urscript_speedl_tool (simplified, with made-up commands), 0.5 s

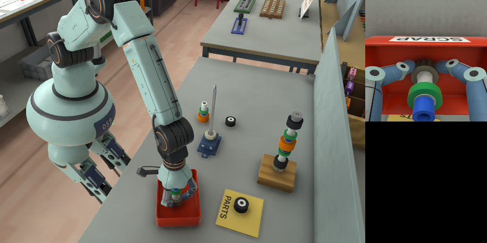R -16 717 497, 0 100 0, 46 0 89, 37, tips 0 -27 147, 22 13 146, -24 14 146. Base. Camera 745, 1 65 76, 100 -1 0

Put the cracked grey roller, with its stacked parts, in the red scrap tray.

speedl(in_tool([-0.001, 0.000, 0.006, 0.00, 0.00, 0.00]), a=5)
rq_move(216)
set_thumb([0.000, 0.000, 0.000])
set_index([0.000, 0.000, 0.000])
set_middle([-0.002, 0.001, 0.002])
set_base([0.000, 0.000, 0.000])
